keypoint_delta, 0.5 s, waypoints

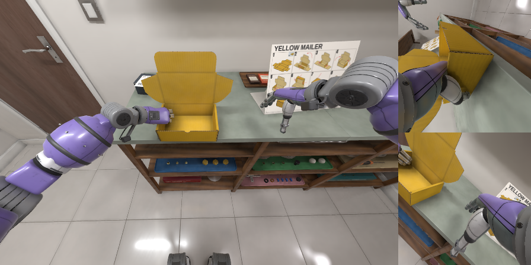R 254 314 336, 0 100 8, -25 -8 96, 96, tips 15 -12 123, 21 106 124, 4 106 125, -12 107 122. L -162 424 441, -9 67 74, -100 -6 -7, 4, tips 16 -40 122, 21 -59 124, 4 -59 124, -12 -59 121. Base. Head 0 50. Camera 1316, 0 77 64, 100 0 0

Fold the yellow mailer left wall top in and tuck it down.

R536515465463507517550488521t500500500i500500500m500500500r500500500 L451500546512501501503500499t502480491i499512495m500504498r500504499 B500500500
